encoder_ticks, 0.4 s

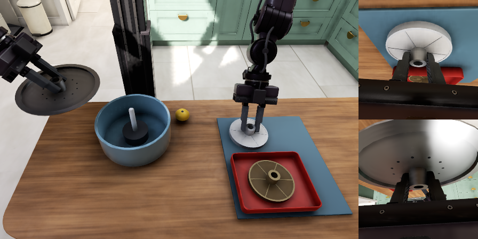R joints 20 45 -33 99 -70 -7 26, 432 -115 170, 5 64 -77, -100 8 0, 29. L joints 57 68 -114 88 -1 -14 93, 476 395 37, 54 -7 -84, 12 99 0, 27. Torso joints 945. Base. Camera 886 164 530, -67 4 -74, 4 100 2
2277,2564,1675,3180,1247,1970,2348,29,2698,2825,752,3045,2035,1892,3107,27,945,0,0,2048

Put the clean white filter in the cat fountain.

2276,2565,1676,3182,1247,1971,2348,1,2749,2900,788,3166,1951,1846,3101,23,945,0,0,2048
